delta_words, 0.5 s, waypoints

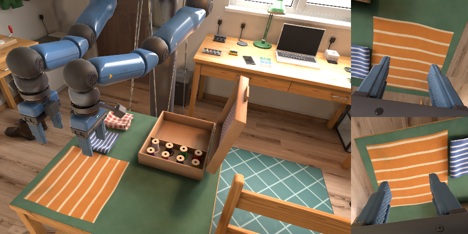R -344 487 512, 0 100 0, 27 0 96, 60. L -201 489 474, 0 100 0, -27 0 -96, 60. Base. Camera 1465, 5 62 79, 100 -8 0

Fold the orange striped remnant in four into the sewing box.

R down 122 near 1 tipaway 0 L left 1 down 122 near 1 B500500500
